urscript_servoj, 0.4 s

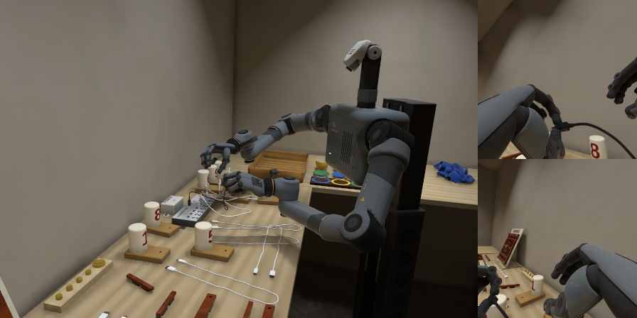R joints 23 77 -44 121 -13 -8 118, 566 -114 227, 31 68 -67, 86 10 50, 34, tips 17 22 124, 26 72 125, 6 72 125, -13 40 67. L joints 29 40 -70 114 -54 -73 130, 543 3 184, 80 -37 -47, -59 -42 -69, 0, tips 16 -35 107, 25 -54 109, 6 -45 63, -14 -43 56. Torso joints 694. Base. Camera 698 1164 607, -17 -95 -26, -99 17 3
servoj([0.3986, 1.3365, -0.7720, 2.1053, -0.2253, -0.1454, 2.0587]) # right
rq_move(166) # right
set_thumb([0.017, 0.022, 0.124]) # right
set_index([0.026, 0.072, 0.125]) # right
set_middle([0.006, 0.072, 0.125]) # right
set_ring([-0.013, 0.040, 0.067]) # right
servoj([0.5110, 0.6931, -1.2191, 1.9879, -0.9429, -1.2755, 2.2736]) # left
rq_move(255) # left
set_thumb([0.016, -0.035, 0.107]) # left
set_index([0.025, -0.054, 0.109]) # left
set_middle([0.006, -0.045, 0.063]) # left
set_ring([-0.014, -0.043, 0.056]) # left
set_torso([0.694])
set_base([0.000, 0.000, 0.0000])

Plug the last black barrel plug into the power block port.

servoj([0.0647, 0.8537, -0.5651, 2.1093, -0.4180, -0.0633, 1.9628]) # right
set_thumb([0.017, 0.022, 0.123]) # right
set_index([0.025, 0.072, 0.125]) # right
set_ring([-0.013, 0.040, 0.066]) # right
servoj([0.5096, 0.6936, -1.2194, 1.9880, -0.9445, -1.2760, 2.2750]) # left
set_thumb([0.019, -0.044, 0.103]) # left
set_index([0.024, -0.043, 0.102]) # left
set_ring([-0.013, -0.043, 0.056]) # left
set_base([0.000, 0.000, -0.0005])
